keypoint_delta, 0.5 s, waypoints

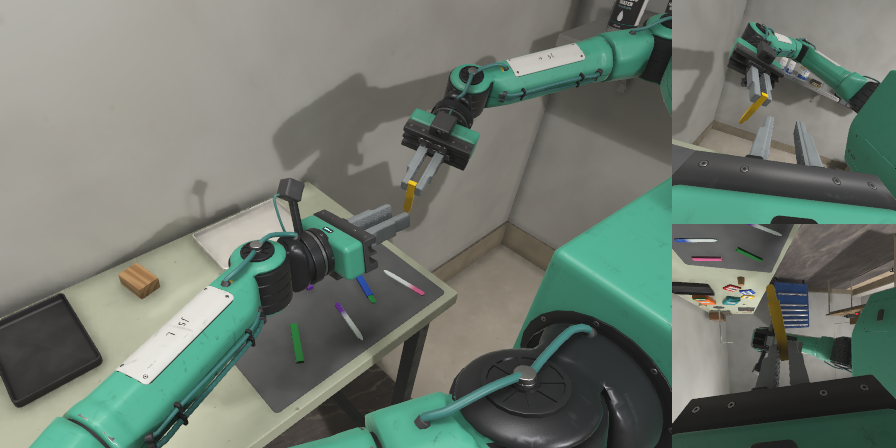R 141 447 639, -47 35 -81, 88 12 -46, 12. L 100 447 553, 81 0 59, 57 -26 -78, 27. Camera 684, 3 64 77, 100 -5 0

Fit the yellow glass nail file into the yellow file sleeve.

R459512508571574510553578538 L496500498500500500500500500
